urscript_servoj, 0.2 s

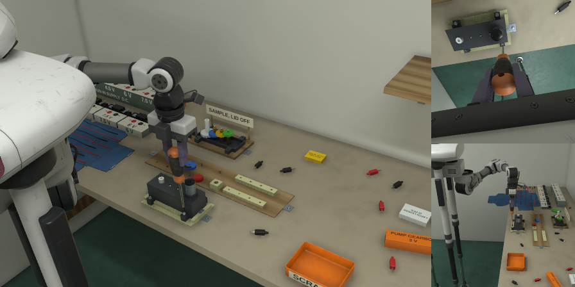R joints -56 102 75 133 71 93 105, 566 -77 211, -1 0 -100, -8 -100 1, 31. Torso joints 643. Camera -229 -677 892, 72 44 -55, 49 -87 -6
servoj([-0.9700, 1.7750, 1.3107, 2.3153, 1.2388, 1.6149, 1.8388])
rq_move(183)
set_torso([0.643])

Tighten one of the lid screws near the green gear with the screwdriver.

servoj([-0.9853, 1.8535, 1.3458, 2.3094, 1.2005, 1.5343, 1.3276])
rq_move(203)
